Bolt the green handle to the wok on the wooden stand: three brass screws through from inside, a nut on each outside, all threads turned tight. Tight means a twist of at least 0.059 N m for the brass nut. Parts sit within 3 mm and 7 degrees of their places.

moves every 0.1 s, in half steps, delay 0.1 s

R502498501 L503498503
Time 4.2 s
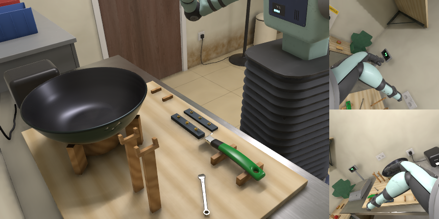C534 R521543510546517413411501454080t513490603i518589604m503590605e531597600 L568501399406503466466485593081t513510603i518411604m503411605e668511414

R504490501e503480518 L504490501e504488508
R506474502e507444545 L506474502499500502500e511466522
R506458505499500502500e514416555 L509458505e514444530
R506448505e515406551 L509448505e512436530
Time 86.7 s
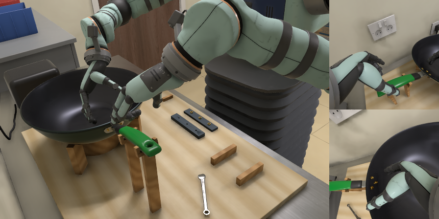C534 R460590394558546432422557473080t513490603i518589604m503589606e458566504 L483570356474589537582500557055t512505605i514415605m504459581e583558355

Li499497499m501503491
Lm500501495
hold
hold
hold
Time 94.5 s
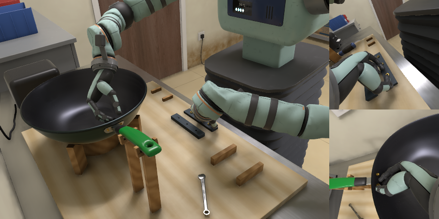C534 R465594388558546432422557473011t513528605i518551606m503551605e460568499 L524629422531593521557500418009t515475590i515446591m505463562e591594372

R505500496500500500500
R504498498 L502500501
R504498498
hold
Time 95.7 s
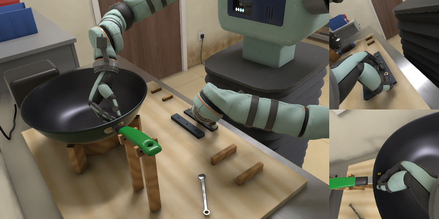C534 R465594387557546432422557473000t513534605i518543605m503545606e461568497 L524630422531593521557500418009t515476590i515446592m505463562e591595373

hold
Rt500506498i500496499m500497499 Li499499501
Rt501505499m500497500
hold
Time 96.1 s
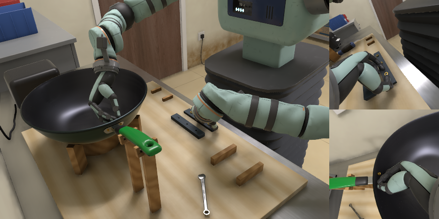C534 R466594387557546433422557473000t512535604i518542605m503545605e461568497 L524630422531593521557500418009t515476590i515446592m505463562e591595373

hold
hold
hold
L503500502t500496500i501504500
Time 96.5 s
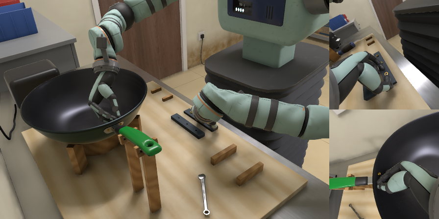C534 R465594387557546433422557473000t513535604i518542605m503544605e461568497 L524630422531593521557500418009t515476591i515446592m505463562e591595373

Rt501506499 Li501505500
Rt501506498i499496499 Lt500496500i501505500
R504498501 Li500505500
Li500505500
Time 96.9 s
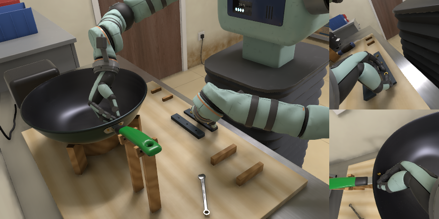C534 R465594387557546432422557473000t513536604i518543606m503544605e461568498 L524630422531593521557500418003t515473590i515451592m505463562e591595373

Ri499495498 L502498501t500498500i501505500
Lt500497500i501505500
Lt500500499i500501499
Lt500498499i500502498m500500498
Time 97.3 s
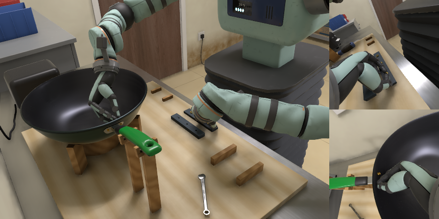C534 R465594387557546432422557473000t513535604i518542605m503544605e461568498 L524630422531593521557500418000t515472591i516455592m505463562e591595373

Lt500497498m500500497
Lt500497499i500503499
L503494500i500502499m500500497
L502490501
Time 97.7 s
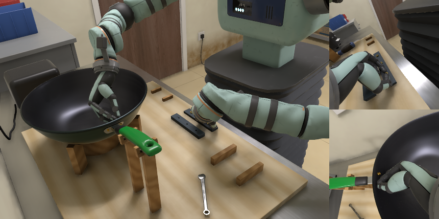C534 R465594387557546432422557473000t513535604i518542605m503544605e461568498 L524630422531593521557500418000t515471590i516455592m505463560e591595373

L502482501m500500498
L503474500499500502500
L499470494494502505500
L496472492487504510500
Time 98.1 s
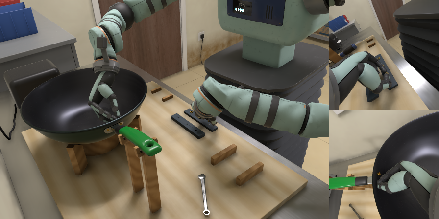C534 R465594387557546432422557473000t512535604i518542605m503544605e461568498 L523625421529594519556499417000t515471590i516455592m505463557e591592370

L493478487481506515500
L491484483475508519500
L489488481471510521500
L488488483472510524500e496498499
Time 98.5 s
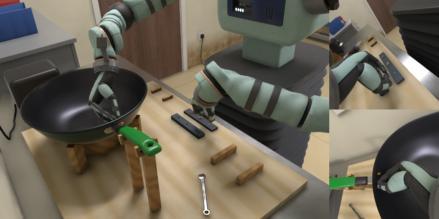C534 R465594387557546432422557473000t512535604i518542605m503544605e461568498 L521622418518598503553493415000t515471590i516455592m505463557e590590369

L489488484473508522500
L491488486473508522500
L490490487473510522500
L490492487471508521500
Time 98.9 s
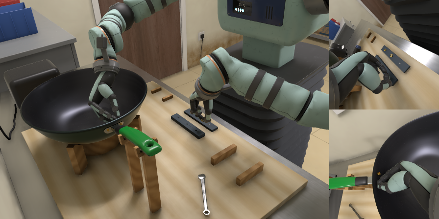C534 R465594387557546433422557473000t512535604i518542605m503544605e461568498 L518620413501598481549483414000t515471590i516455592m505463557e589589368

L490492487471508521500
L489490489473508522500
L489492489473508522500e503514510
L490494490473508522500
